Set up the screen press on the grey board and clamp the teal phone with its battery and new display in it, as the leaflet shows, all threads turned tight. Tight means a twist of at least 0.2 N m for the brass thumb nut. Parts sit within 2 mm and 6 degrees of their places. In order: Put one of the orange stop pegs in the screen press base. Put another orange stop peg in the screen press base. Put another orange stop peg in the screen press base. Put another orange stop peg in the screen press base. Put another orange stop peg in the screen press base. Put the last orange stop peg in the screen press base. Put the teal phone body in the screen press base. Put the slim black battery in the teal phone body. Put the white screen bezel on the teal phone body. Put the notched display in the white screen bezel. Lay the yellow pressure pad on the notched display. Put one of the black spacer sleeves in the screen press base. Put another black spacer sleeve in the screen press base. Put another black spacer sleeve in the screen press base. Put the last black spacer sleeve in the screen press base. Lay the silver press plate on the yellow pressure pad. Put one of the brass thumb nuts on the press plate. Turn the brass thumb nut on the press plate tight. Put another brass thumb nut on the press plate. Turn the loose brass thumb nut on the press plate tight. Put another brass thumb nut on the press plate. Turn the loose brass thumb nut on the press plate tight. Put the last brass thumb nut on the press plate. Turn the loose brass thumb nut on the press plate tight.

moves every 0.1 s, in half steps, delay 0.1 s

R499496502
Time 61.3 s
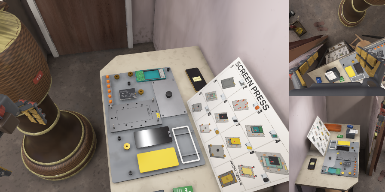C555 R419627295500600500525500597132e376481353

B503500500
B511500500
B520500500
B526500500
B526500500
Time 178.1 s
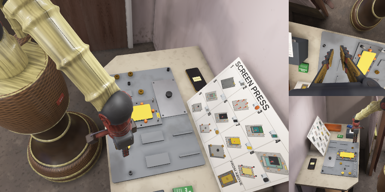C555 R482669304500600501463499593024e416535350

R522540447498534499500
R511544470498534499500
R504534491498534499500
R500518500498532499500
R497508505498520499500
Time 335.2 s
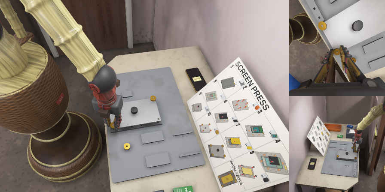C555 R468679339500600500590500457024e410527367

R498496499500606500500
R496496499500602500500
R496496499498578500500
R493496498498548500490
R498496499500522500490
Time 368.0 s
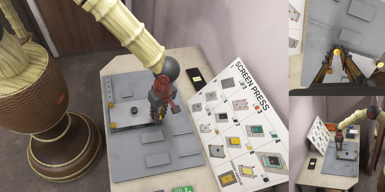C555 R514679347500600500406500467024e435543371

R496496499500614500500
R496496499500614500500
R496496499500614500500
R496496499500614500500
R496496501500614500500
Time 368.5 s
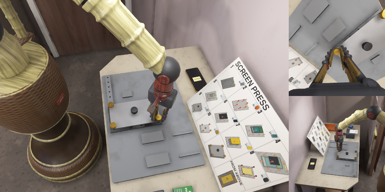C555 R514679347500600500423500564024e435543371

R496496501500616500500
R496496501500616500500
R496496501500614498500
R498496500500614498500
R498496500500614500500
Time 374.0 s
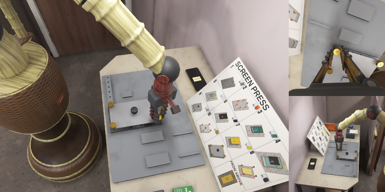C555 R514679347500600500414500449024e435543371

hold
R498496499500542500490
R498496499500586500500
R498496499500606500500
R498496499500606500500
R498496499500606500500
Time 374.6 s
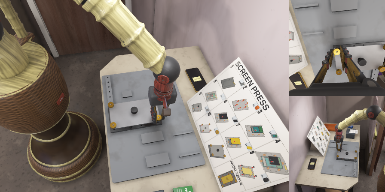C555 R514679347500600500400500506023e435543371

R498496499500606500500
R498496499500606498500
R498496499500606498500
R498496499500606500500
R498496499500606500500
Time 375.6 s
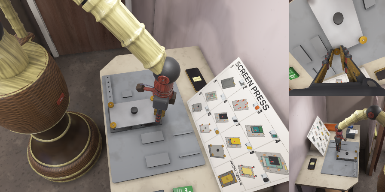C555 R514679347500600500541500591023e435543371

R498496499500606500500
R498496499500606500500
R498496499500606500500
R498496499498606500500
R498496499498606500500
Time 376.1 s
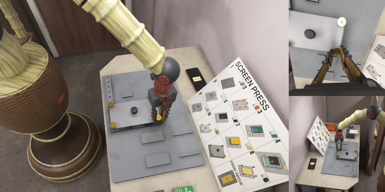C555 R514679347500600500598500518023e435543371

R498496499500608500500
R498496499500608498500
R498496500500608498500
R500494500498602500500
R498496499500576500500
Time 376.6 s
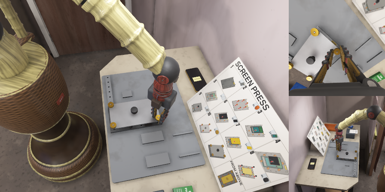C555 R513679348500600500571500430024e435543371

R498496499500546498500
R496496499500522498500
hold
hold
hold
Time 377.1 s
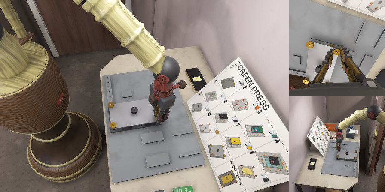C555 R514679347500600500548500412024e435543371

hold
R496496499500530500500
R496496499500554500500
R496496499500544500500
Re517506496
R500496498500504500500
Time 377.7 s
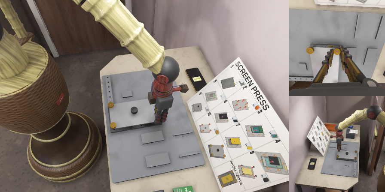C555 R513679348500600500524500403023e435543371

hold
hold
R498496499500500500510
R498496499500500500508
hold
hold
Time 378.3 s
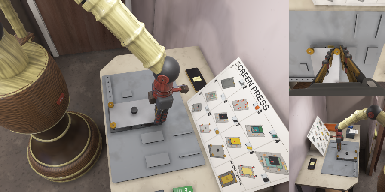C555 R513679347500600500523500403024e435543371

hold
hold
hold
hold
R498478499
R498458499500498500540
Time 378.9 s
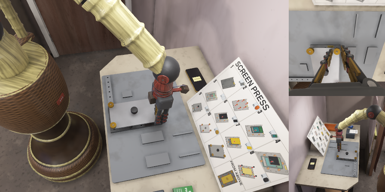C555 R513678347500600500523500403031e435542371

R494430500500486500540
R484414502500474500540
R468408504500468500540
R451416509500468500540
R442426509500468500537
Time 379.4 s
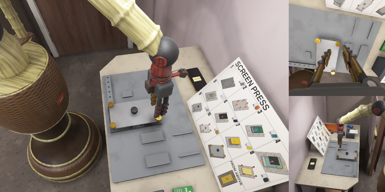C555 R507658348500600499543499410052e423529374

R444436508500466502500
R452450506500466502500
R462460506500466502500
R474472505500466502500
R484482502500470502500
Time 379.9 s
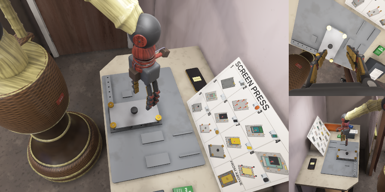C555 R496645350501600499569499427079e411520377

R492490500502480501500
hold
hold
hold
hold
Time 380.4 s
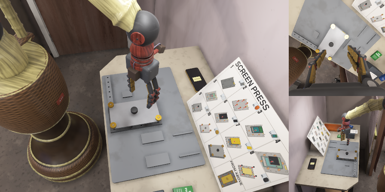C555 R496645350500600500575500434080e411519377

hold
hold
hold
hold
hold
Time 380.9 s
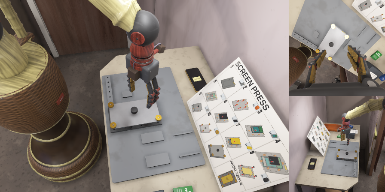C555 R496645350500600500575500434080e411519377

hold
hold
hold
hold
hold
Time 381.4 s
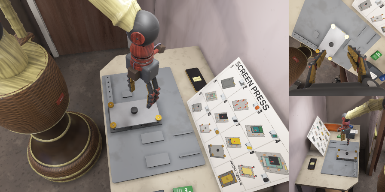C555 R496645350500600500575500434080e411519377

done
